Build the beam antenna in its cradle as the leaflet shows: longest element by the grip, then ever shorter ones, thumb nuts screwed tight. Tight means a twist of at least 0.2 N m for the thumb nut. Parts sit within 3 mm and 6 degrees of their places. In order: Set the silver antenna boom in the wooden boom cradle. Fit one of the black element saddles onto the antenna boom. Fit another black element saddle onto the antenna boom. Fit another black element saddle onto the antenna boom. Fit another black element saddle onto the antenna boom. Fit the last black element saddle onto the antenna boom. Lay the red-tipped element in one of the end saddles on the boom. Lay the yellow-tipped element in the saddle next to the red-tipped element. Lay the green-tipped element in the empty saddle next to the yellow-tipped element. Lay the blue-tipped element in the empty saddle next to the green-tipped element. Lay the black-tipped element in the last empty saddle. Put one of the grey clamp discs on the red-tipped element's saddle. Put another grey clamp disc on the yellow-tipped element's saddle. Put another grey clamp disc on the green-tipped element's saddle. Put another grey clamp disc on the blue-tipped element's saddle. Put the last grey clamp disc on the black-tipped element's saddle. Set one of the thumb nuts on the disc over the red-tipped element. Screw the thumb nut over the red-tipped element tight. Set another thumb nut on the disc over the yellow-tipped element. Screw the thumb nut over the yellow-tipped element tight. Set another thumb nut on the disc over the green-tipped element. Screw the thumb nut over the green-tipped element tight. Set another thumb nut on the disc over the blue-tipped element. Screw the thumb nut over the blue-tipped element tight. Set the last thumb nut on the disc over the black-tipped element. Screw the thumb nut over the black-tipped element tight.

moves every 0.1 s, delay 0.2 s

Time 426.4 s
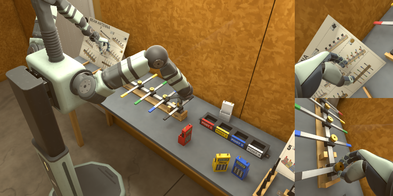C540 R540735515499600500506500600015t510526603i521556605m505552604r492534549e506632469 L427715628500600500432499426037t513486604i520436606m505436605r491466556e377611582

R498499501500501500500t507520492i497486495
R496499501500513500500t507528488i497482494m500491496
R495500502501529500500r500501499
R495500501500538499500t509528487m500490495
R496500501500541500500t512528487
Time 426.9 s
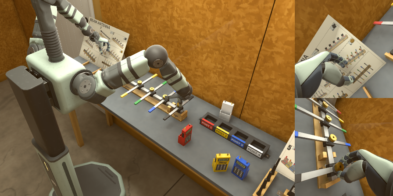C540 R539735515499600500527500596014t507526603i522554605m505552604r492535548e505629469 L427715628499600500432499426037t513486604i520436606m505436605r491466556e377611582

R497500500500529500500t515528488r499501499
R497500500500512500500
Rt517526488i495484494
hold
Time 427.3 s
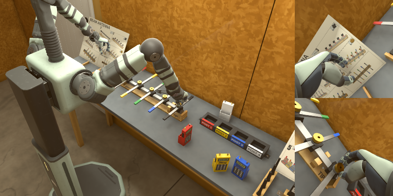C540 R540735515500600500563500578011t504529602i522554605m506551603r491536547e502625472 L427715628499600500432499426037t513486604i520436606m505436605r491466556e377611582

R495499502t518525488i496483493
R494499503500506500500
R493499504500514500500
R493499505500519501500t519526487
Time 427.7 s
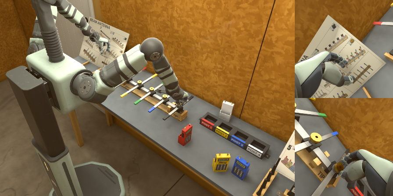C540 R540735515501600500566500575010t505529602i519554605m506550603r491536547e501625473 L427715628499600500432499426037t513486604i520436606m505436605r491466556e377611582

R493499505501521501500t510525489i499486495m499491496
R493499505501516501500
hold
hold
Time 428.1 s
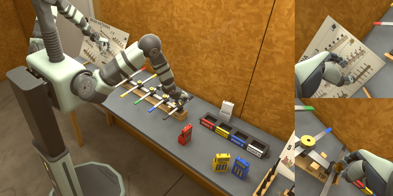C540 R540735515501600500583500556008t503531601i520554605m505550603r491536547e499623479 L427715627499600500432499426037t513486604i520436606m505436605r491466556e377611582

hold
R495498503500489500500t513518492i497488496m500492497
R495498502500479500500t511509497i498494498m500498499r501499502
R495499502500479500500t510492503i499503500m500509502r501499504
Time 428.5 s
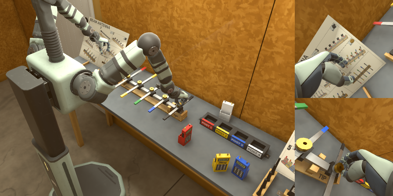C540 R540735515501600500581500559003t502535600i521553605m505548603r491536547e499623478 L427715628499600500432499426037t513486604i520436606m505436605r491466556e377611582

R495499503500483500500t509482504i500509500m500514502r501497506
R495499503500486501500t509482503i500509500m500514502r500499505
R497499502500488500500t510485502i500508501r500499505
R499499500500492500500t506493500i500503500m500503500
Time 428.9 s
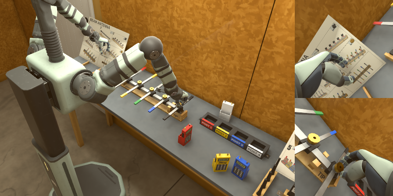C540 R539735515500600500564500577024t506522604i520559605m505559605r492534551e501625473 L427715628500600500432499426037t513486604i520436606m505436605r491466556e377611582

Rt502499500
Rt499502500
hold
R499499499
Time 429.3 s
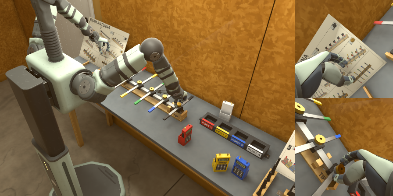C540 R539735516500600500557500582037t514514604i520564605m505564605r492534555e502626472 L427715628500600500432499426037t513486604i520436606m505436605r491466556e377611582

hold
R499500499
R499500498
hold
hold
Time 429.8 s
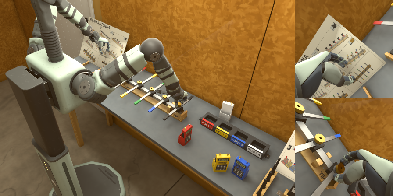C540 R539735515500600500557500582036t513515604i520564605m505564605r492534555e502626472 L427715628500600500432499426037t513486604i520436606m505436605r491466556e377611582

hold
R499498500
R499496500
R499489499
R498481497
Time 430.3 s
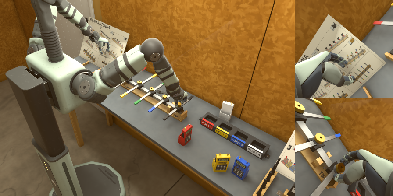C540 R539735515500600500557500582036t513515604i520564605m505564605r492534555e502625471 L427715628500600500432499426037t513486604i520436606m505436605r491466556e377611582

R497475491
R495471483
R493467477
R493465473
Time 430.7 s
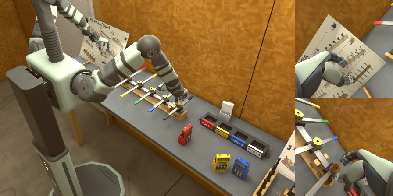C540 R538726513500600500557500582036t513515604i520564605m505564605r492534555e496617467 L427715628500600500432499426037t513486604i520436606m505436605r491466556e377611582

R493466472
R493468473499500499500t500498500i500502500m500502500e473478490
R494474478t500494500i500505500m500506500e477482503
R495481486t500491500i500509500m500509500e484488508
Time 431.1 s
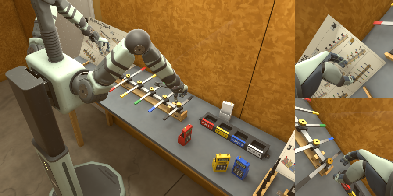C540 R535710499501600500557500582037t513515604i520564605m505564605r492534555e485607458 L427715628500600500432499426037t513486604i520436606m505436605r491466556e377611582

R497490493t500490500i500510500m500510500e492495506
Re498500503
hold
hold
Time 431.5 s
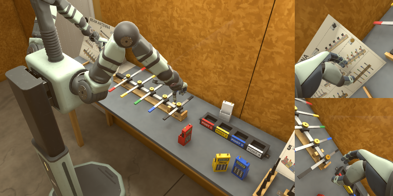C540 R534705496501600500557500582055t512506604i520574605m505574605r492534555e480603460 L427715628500600499432499426037t513486604i520436606m505436605r491466556e377611582

hold
hold
hold
hold
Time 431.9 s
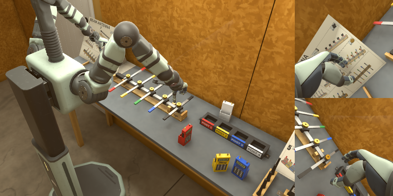C540 R534705496501600500557500582060t512503604i520576605m505576605r492534555e480603460 L427715628500600500432499426037t513486604i520436606m505436605r491466556e377611582

hold
R499499499
hold
hold
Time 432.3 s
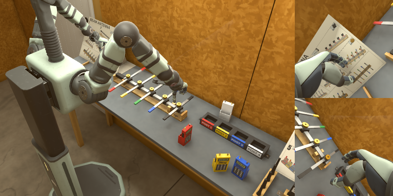C540 R534705496501600500557500582060t512503604i520576605m505576605r492534555e480603460 L427715628500600500432499426037t513486604i520436606m505436605r491466556e377611582

hold
hold
hold
hold
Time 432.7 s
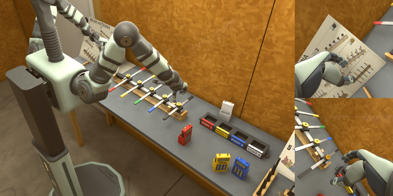C540 R534705496501600500557500582060t512503604i520576605m505576605r492534555e480603460 L427715628500600500432499426037t513486604i520436606m505436605r491466556e377611582

done
